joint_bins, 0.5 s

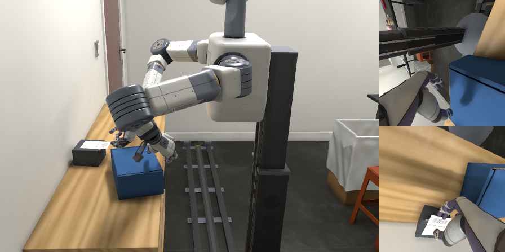R joints 83 46 -122 120 23 -60 -54, 520 -209 107, 91 -22 -34, -25 35 -90, 31, tips 15 24 124, 24 70 125, 6 70 125, -10 40 66, -22 39 59. L joints 86 37 -124 124 -77 26 41, 312 -4 121, 29 -75 -60, 91 3 40, 58, tips 16 -11 125, 23 -83 125, 6 -84 125, -10 -40 66, -21 -39 60. Torso joints 795. Base. Camera 218 1297 730, -2 -94 -35, -100 1 1

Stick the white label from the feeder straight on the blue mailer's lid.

117 134 116 133 90 131 80 83 128 128 128 128 128 128 128 128 128 128 128 128 128 128 128 128 128 128 128 128 128 128 154 128 128 128 128 128 128 128 128 128 128 128 128 128 128 128 127 128 128 128
